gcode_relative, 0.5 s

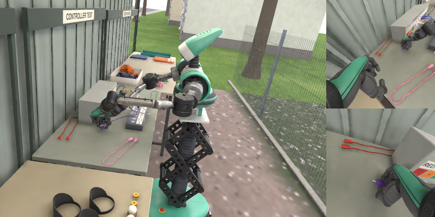R 565 92 839, 10 26 -96, 93 -36 0, 3, tips 18 34 106, 18 58 107, 7 45 62, -10 43 56, -22 42 51. L 484 413 1040, -16 -26 -95, -87 50 1, 14, tips 17 -26 106, 17 -68 108, 6 -43 74, -10 -41 66, -21 -39 60. Base. Camera 229 1644 1646, -3 -93 -36, -99 -2 13

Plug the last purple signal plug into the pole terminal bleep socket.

T1 G91 G1 X-41.4 Y-35.3 Z96.0 A0.0 B0.0 C0.0 S0.0
T1 M100 (thumb) 1.8 8.5 -6.8
T1 M100 (index) 2.0 -7.6 -6.7
T1 M100 (middle) 0.0 0.0 1.3
T2 G91 G1 X0.0 Y0.0 Z0.0 A0.0 B0.0 C0.0 S14.6
